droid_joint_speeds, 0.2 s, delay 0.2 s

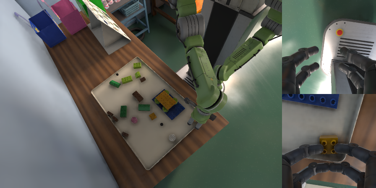R joints -57 35 28 27 145 109 11, 391 280 780, 0 0 -100, -98 -18 0, 17, tips 18 -16 130, 18 17 130, -18 7 127, -18 -7 127. L joints -7 -47 5 104 160 73 -97, 125 193 559, 0 0 -100, 11 -99 0, 40, tips 18 28 146, 18 -28 146, -18 -28 146, -18 28 146. Torso joints 664. Base. Camera 640 332 1516, -15 -43 -89, -77 62 -17

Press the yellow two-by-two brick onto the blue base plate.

[0.00, -0.09, 0.29, 0.03, -0.17, 0.33, -0.17, 0.99, 0.000, -0.013, 0.010, 0.000, 0.025, 0.014, 0.000, 0.025, 0.010, 0.000, -0.024, 0.015, 0.00, 0.00, 0.00, 0.00, 0.00, 0.00, 0.00, 0.68, 0.000, 0.000, 0.000, 0.000, 0.000, 0.000, 0.000, 0.000, 0.000, 0.000, 0.000, 0.000, 0.000, 0.000, 0.000, 0.00]
